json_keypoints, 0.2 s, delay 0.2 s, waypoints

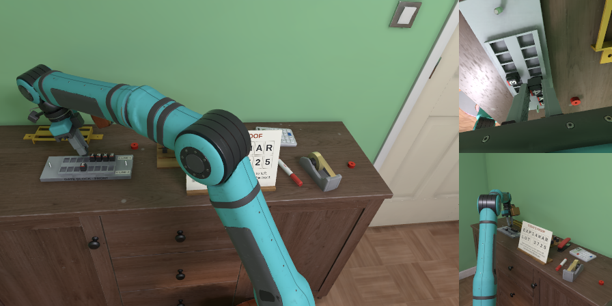R 537 644 70, -1 -31 -95, 99 10 -4, 21. Camera -249 284 745, 76 -9 -64, -4 -99 9
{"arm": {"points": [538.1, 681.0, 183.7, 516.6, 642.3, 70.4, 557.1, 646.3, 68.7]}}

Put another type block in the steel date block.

{"arm": {"points": [538.0, 680.6, 178.6, 526.9, 643.0, 64.7, 546.8, 645.0, 63.9]}}
